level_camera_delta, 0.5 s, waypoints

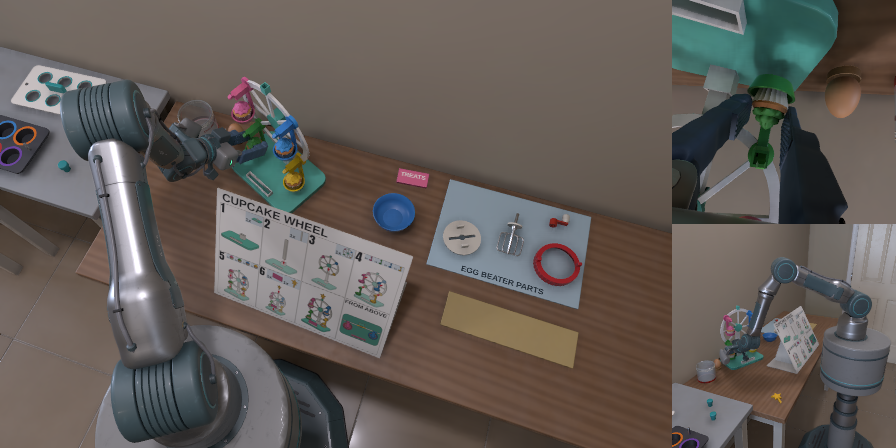R -256 1083 772, 55 55 63, -72 -8 69, 40. Base. Camera 1161, -3 90 43, 100 3 0

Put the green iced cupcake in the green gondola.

R500502499500500500511 B500500500
